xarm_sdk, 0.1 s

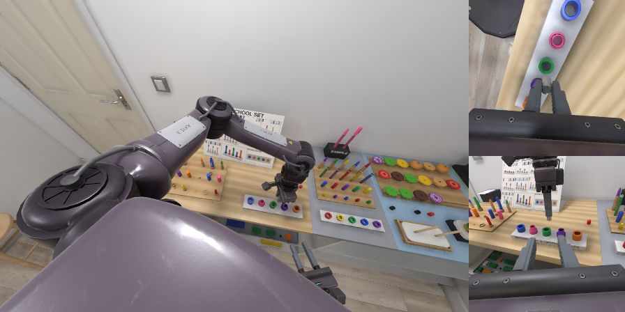R 303 -105 143, 71 67 -22, 69 -73 0, 33. L 450 25 109, -1 0 -100, 76 65 -1, 15. Base. Head 34 53. Camera 117 39 768, 50 34 -80, 55 -83 0
right.set_servo_cartesian([302.5, -104.6, 142.7, -179.3, -77.2, 42.8])
right.set_gripper_position(259)
left.set_servo_cartesian([449.7, 25.1, 109.5, -179.5, -0.3, 130.9])
left.set_gripper_position(114)
base.move(0.0, 0.0, 0.0)
head.move(33.6, 52.8)

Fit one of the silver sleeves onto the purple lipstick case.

right.set_servo_cartesian([302.4, -104.6, 142.8, -179.6, -77.1, 43.0])
left.set_servo_cartesian([456.8, -6.8, 101.2, -179.6, -0.1, 130.9])
left.set_gripper_position(0)
